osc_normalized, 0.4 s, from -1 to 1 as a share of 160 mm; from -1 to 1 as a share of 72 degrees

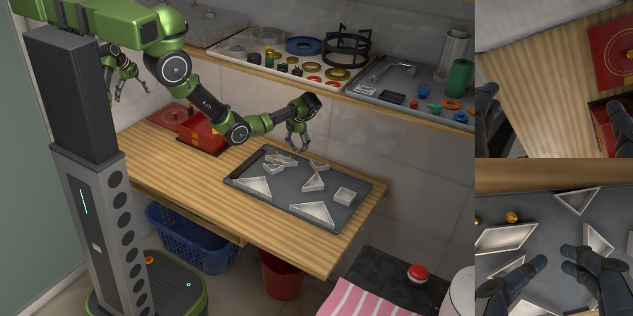R 593 -435 123, -1 -16 -99, -1 -99 17, 16, tips 0 -17 146, 12 16 146, -12 16 147. L 402 343 237, 0 0 -100, 91 -41 0, 126, tips 0 75 145, 12 -74 147, -12 -74 147. Base. Camera -796 -1097 1183, 66 47 -59, 57 -82 -1

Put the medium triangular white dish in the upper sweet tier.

[-0.157, -0.328, -0.163, 0.000, 0.000, 0.000, 0.76, 0.000, 0.000, 0.000, 0.000, 0.000, 0.000, 0.000, 0.000, 0.000, 0.000, 0.000, 0.000, 0.000, 0.000, 0.000, -1.00, 0.000, 0.000, 0.000, 0.000, 0.000, 0.000, 0.000, 0.000, 0.000, 0.000, 0.000, 0.000]
